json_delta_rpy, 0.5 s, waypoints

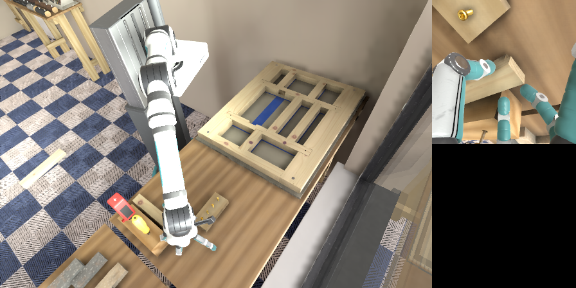R 376 -599 51, -25 8 -97, -29 -96 0, 48, tips 0 -32 146, 112 -36 129, 19 26 147, -19 26 147, -113 -36 129. Base. Camera 689 -799 900, -32 55 -77, 92 37 -11

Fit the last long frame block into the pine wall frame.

{"arm": {"position": {"x": 0.3, "y": -0.4, "z": -16.0}, "rotation": {"roll": -0.1, "pitch": 0.0, "yaw": 0.0}, "grip": 0.29, "thumb": {"thumb_x": 0.0, "thumb_y": 1.0, "thumb_z": 0.0}, "index": {"index_x": 0.1, "index_y": 0.6, "index_z": 0.1}, "middle": {"middle_x": -1.0, "middle_y": -2.0, "middle_z": 0.0}, "ring": {"ring_x": 1.0, "ring_y": -2.0, "ring_z": 0.0}, "little": {"little_x": -0.1, "little_y": 0.0, "little_z": 0.0}}, "base": {"forward": 0.1, "left": 0.2, "turn_left": 0.0}}
